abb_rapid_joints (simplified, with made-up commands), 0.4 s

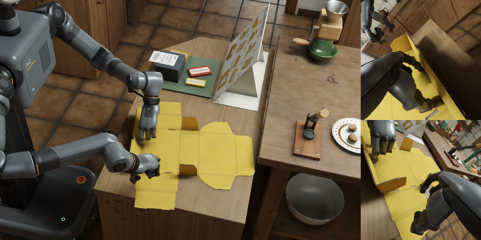R joints 41 78 -46 110 88 -45 -9, 588 -240 883, 4 5 -100, 69 72 6, 27, tips 17 16 107, 27 76 109, 6 44 75, -13 40 67. L joints 30 21 -32 104 56 -80 -36, 529 -9 819, 8 -1 -100, -8 100 -1, 46, tips 17 -4 123, 27 -89 124, 6 -44 75, -13 -40 67. Torso joints 595. Base. Camera 861 -1195 2179, -12 69 -72, 98 21 4
T_ROB_R: MoveAbsJ [40.6,77.6,-46.2,110.2,88.5,-44.8,-9.1], v10, fine, tool0;
T_ROB_R: g_MoveTo 27.3;
T_ROB_R: Set_thumb [17.4,16.2,107.5];
T_ROB_R: Set_index [26.7,76.4,108.8];
T_ROB_R: Set_middle [5.6,43.6,75.0];
T_ROB_R: Set_ring [-13.1,40.1,66.6];
T_ROB_L: MoveAbsJ [30.0,20.7,-32.4,103.6,55.5,-80.4,-35.9], v10, fine, tool0;
T_ROB_L: g_MoveTo 46.1;
T_ROB_L: Set_thumb [16.8,-3.9,122.6];
T_ROB_L: Set_index [27.4,-88.9,124.2];
T_ROB_L: Set_middle [5.6,-44.1,75.0];
T_ROB_L: Set_ring [-13.1,-40.2,66.8];
Set_torso [595.3];
Set_base [0.0,0.0,0.0];

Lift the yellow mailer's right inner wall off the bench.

T_ROB_R: MoveAbsJ [43.9,70.4,-43.0,90.8,109.2,-57.8,-46.2], v200, fine, tool0;
T_ROB_R: g_MoveTo 27.5;
T_ROB_R: Set_thumb [17.4,15.5,107.6];
T_ROB_R: Set_index [27.1,76.3,108.6];
T_ROB_R: Set_middle [5.6,43.5,75.2];
T_ROB_R: Set_ring [-13.2,40.2,66.3];
T_ROB_L: MoveAbsJ [29.3,20.6,-32.6,102.9,55.5,-79.5,-36.5], v20, fine, tool0;
T_ROB_L: g_MoveTo 43.7;
T_ROB_L: Set_thumb [20.8,-5.8,122.5];
T_ROB_L: Set_index [27.6,-89.0,123.7];
T_ROB_L: Set_middle [5.6,-44.1,75.1];
T_ROB_L: Set_ring [-13.1,-40.2,66.9];
